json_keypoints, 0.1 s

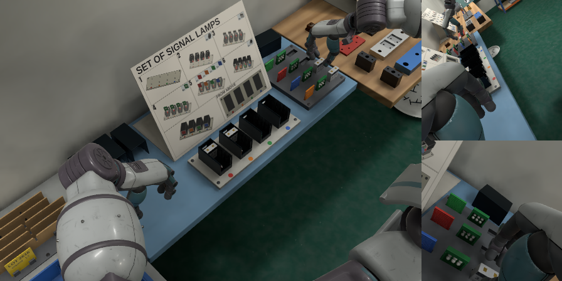R 676 -387 71, 0 0 -100, 100 -1 0, 27, tips 22 34 153, 30 82 154, 6 82 155. L 597 381 165, 1 0 -100, 1 100 0, 62, tips 21 -16 153, 30 -99 155, 5 -99 155. Base. Camera 62 722 1173, 44 -44 -78, -71 -71 0
{"right": {"points": [675.7, -387.5, 191.0, 652.1, -386.8, 71.0, 699.2, -387.5, 70.9], "thumb": [21.7, 34.4, 152.8], "index": [29.6, 81.7, 154.5], "middle": [6.2, 81.9, 154.7]}, "left": {"points": [596.6, 381.4, 285.4, 597.7, 422.0, 165.3, 596.8, 339.9, 165.6], "thumb": [21.1, -16.5, 153.0], "index": [29.8, -99.2, 154.8], "middle": [5.4, -99.0, 154.6]}, "base": [0.0, 0.0, 0.000]}

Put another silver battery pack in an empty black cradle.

{"right": {"points": [676.2, -387.1, 176.8, 652.7, -386.7, 56.8, 699.6, -386.9, 56.8], "thumb": [21.8, 34.2, 152.8], "index": [29.6, 82.0, 154.8], "middle": [6.2, 81.8, 154.8]}, "left": {"points": [596.8, 381.3, 285.2, 597.9, 422.0, 165.0, 597.0, 339.7, 165.3], "thumb": [21.3, -16.5, 152.9], "index": [29.7, -99.4, 154.9], "middle": [5.4, -99.1, 154.6]}}
